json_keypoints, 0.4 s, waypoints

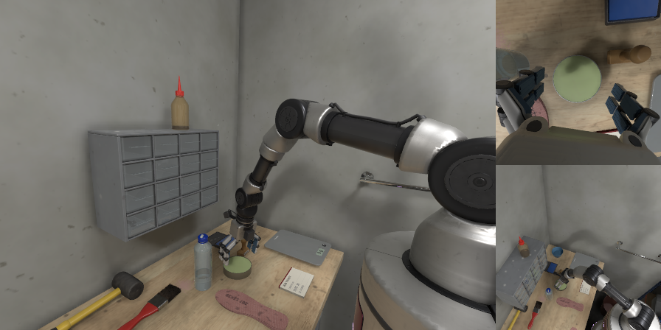R 594 -194 64, 19 -6 -98, -32 -95 0, 120. Camera 149 462 575, 52 -83 -19, -84 -54 3
{"arm": {"points": [571.3, -186.1, 182.0, 616.8, -127.5, 64.6, 571.6, -259.8, 64.3]}}

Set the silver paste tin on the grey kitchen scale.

{"arm": {"points": [576.7, -187.1, 132.2, 622.9, -128.7, 14.9, 577.6, -261.1, 14.6]}}
